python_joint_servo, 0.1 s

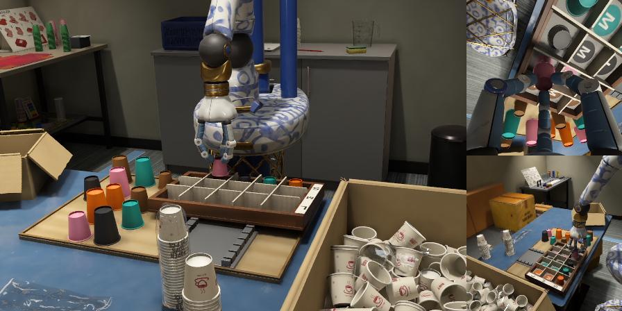R joints -33 19 -35 136 25 25 -8, 391 4 105, 8 0 -100, 96 -26 8, 23, tips 0 -20 146, 18 9 147, -16 9 147. Torso joints 500. Base. Camera 1575 227 546, -93 -15 -34, -14 99 -4
arm.servo_j([-0.568, 0.325, -0.608, 2.382, 0.443, 0.443, -0.144])
arm.gripper.move(0.023)
arm.move_thumb(0.000, -0.020, 0.146)
arm.move_index(0.018, 0.009, 0.147)
arm.move_middle(-0.016, 0.009, 0.147)
torso.move(0.500)
base.move(0.000, 0.000, 0.000)

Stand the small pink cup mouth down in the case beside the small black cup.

arm.servo_j([-0.505, 0.366, -0.540, 2.392, 0.517, 0.382, -0.211])
arm.gripper.move(0.008)
arm.move_thumb(0.000, -0.018, 0.145)
arm.move_index(0.014, 0.007, 0.145)
arm.move_middle(-0.012, 0.007, 0.145)
